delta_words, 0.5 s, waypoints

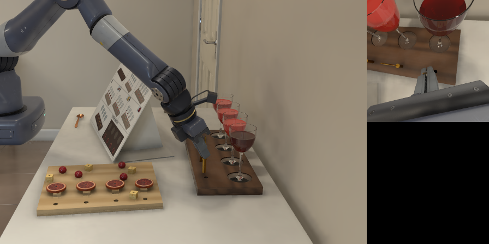R 68 438 1095, 44 87 24, 47 0 -88, 2. Base. Camera 1348, 1 31 95, 100 -3 0

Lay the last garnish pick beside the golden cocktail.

R right 1 tipaway 0 close 2 B500500500
